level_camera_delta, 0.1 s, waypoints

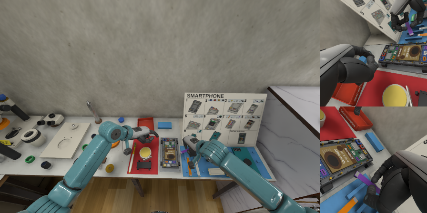R 142 606 295, -2 100 3, -33 -4 94, 1, tips 18 34 106, 18 57 108, 7 44 67. L -68 563 311, 17 98 -7, -68 7 -73, 0, tips 33 -78 95, 29 -110 121, 5 -40 64. Base. Camera 646, 0 70 72, 100 0 0

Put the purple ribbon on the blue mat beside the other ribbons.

R508506501501514500499t500503499i500498499m500500499 L496498495497486499500t499499500i500500501m500500500 B500500500
